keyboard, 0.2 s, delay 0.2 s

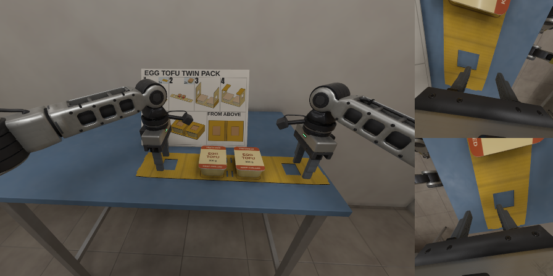R 276 352 379, 0 100 -2, 2 2 100, 56. L -137 353 413, 0 100 0, -6 0 -100, 56. Base. Camera 417, 0 55 83, 100 0 0

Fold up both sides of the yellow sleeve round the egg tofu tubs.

-
